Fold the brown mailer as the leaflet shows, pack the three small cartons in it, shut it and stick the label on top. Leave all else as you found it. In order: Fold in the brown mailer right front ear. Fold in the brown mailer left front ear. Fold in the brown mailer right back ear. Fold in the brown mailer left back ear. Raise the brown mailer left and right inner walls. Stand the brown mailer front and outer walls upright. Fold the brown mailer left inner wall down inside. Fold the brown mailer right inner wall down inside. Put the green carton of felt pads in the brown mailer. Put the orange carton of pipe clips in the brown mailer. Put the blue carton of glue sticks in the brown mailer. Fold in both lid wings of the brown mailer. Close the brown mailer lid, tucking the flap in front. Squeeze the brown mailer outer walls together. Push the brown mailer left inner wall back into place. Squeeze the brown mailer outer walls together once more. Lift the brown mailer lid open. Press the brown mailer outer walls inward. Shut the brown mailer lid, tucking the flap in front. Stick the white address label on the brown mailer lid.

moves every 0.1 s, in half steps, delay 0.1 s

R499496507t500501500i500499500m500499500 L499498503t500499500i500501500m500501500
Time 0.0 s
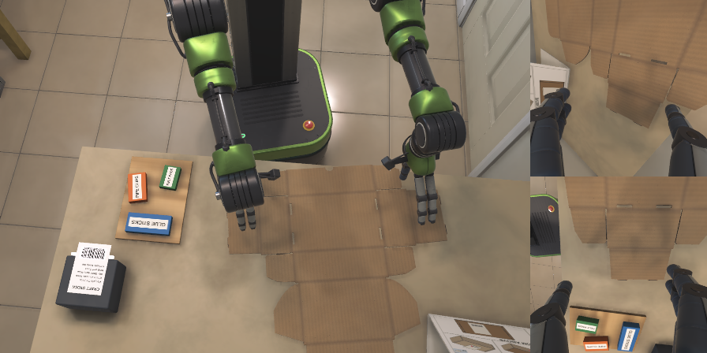C568 R483774347500600500516500401126t500425646i512574647m488574647e467688409 L582772345508588453486548587126t500575645i512426647m488426647e566709442

R499500503497496497500t500509500i500491500m500491500 L494498507500504500500t500491500i500509500m500509500
R499504494491488491500t500512500i500488500m500488500 L489500514498508501500t500488500i500512500m500512500
R499510487487482486500t500511500i500489500m500489500 L483502521498514501500t500489500i500511500m500511500
R498510486486480484500t500510499i500490499m500490499 L480504524498516501500t500489500i500511500m500511500
R498512486486478484500t500511500i500489500m500489500 L479502527497518499500t500489500i500511500m500511500
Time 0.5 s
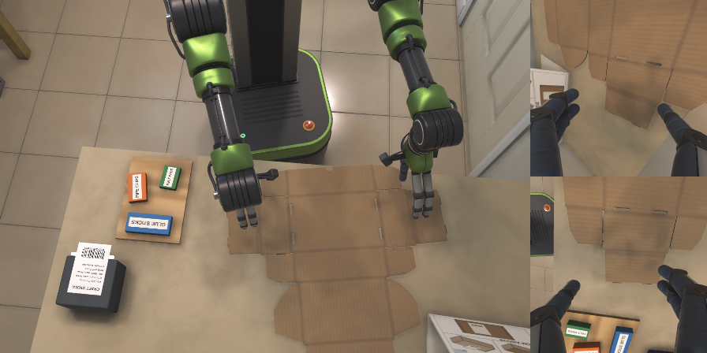C568 R484775345505600496522495403106t500438646i512561647m488561647e466690410 L580772347505588452490548587107t500563646i512439647m488439647e566711444

R497510484484478483500t500511500i500489500m500489500 L477504528497520499500t500489500i500511500m500511500
R498508486484476483500t500512500i500488500m500488500 L477502528497520499500t500489500i500511500m500511500
R497508488484476485500t500511500i500489500m500489500 L478502530498520501500t500489500i500511500m500511500
R496504491485476487500t500503500i500498500m500498500 L478502530496520502500t500498500i500502500m500502500
R495504494483476488500t500512499i500491499m500491499 L477502532498520501500t500489499i500509499m500509499
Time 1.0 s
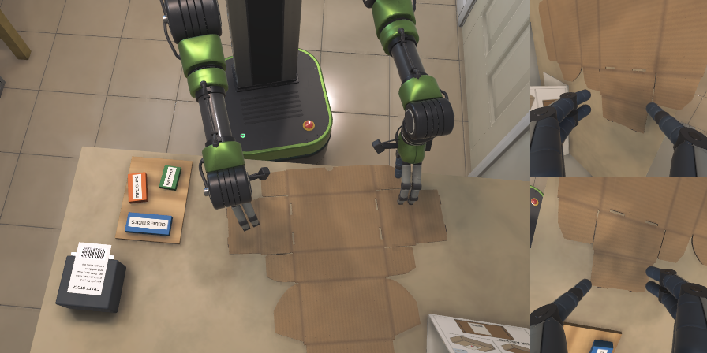C568 R484778341519597487538480410072t500455646i512544647m488544647e463697414 L575773353497587450504550587073t500546646i512455647m488455647e564717452

R495502498483476488500t500503500i500498500m500498500 L478502534498518501500t500499500i500501500m500501500
R493500499483476488500t500512498i500490499m500490499 L478500534498518501500t500488498i500509499m500509499
R492498501484474490500t500498500i500501500m500501500 L479500536498520501500t500501500i500501500m500501500
R492496506485474491500i500501500m500501500 L478498534497520499500t500501500
R493494508485474491500 L477498537497520499500i500498500m500498500
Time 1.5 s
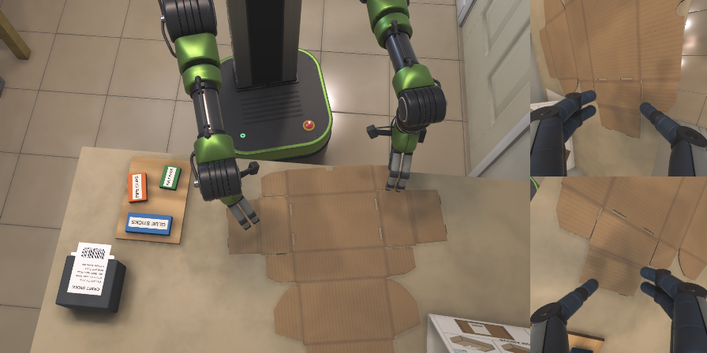C568 R483778340529594481550468420060t500462645i512539646m488539646e460703420 L571773359490586450514551585061t500539645i512461646m488461646e562721458

R492492510485474491500 L478498539498520501500
R489492514483474492500 L479496540498518501500
R486490517484474494500 L481496541498518501500
R486488522484474494500 L481494540498520501500
R487484524485474496500 L480496542498520501500
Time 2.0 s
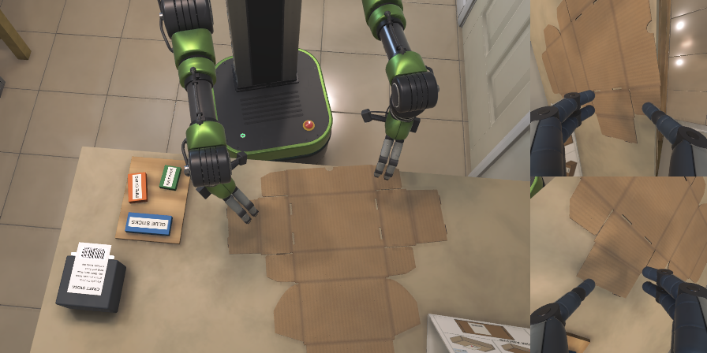C568 R481777342538590477562457435065t500458645i512541646m488541646e457712428 L566773367483585450526552581065t500542645i512459646m488459646e561725466

R486484528485472496500 L481496540500518500500
R485482529486472498500 L482496539499516498500
R484482533484472499500 L484494533499514498500
R483480534484472499500 L485494531498514501500
R485484529488478499500 L489496525500510500500
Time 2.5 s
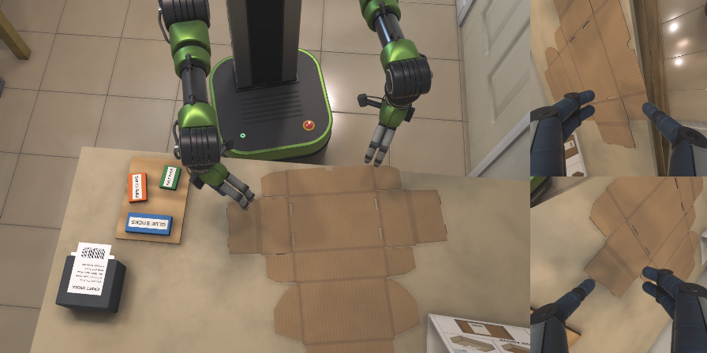C568 R478773347545586476572449453065t500458645i512541646m488541646e454719437 L562772375478585452536553577065t500542645i512459646m488459646e560728473

R491488519493488499500 L494498516500506500500
hold
R500498504
hold
hold
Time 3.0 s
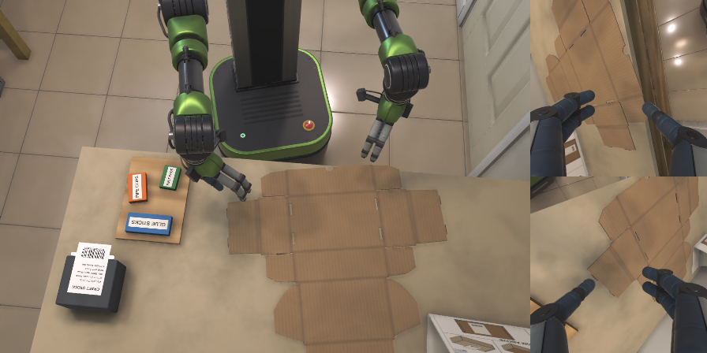C568 R477772350547585476575447461065t500458645i512541646m488541646e453722443 L561772377476585453539553576065t500542645i512459646m488459646e559729475

hold
hold
L500496504
R500498504
hold
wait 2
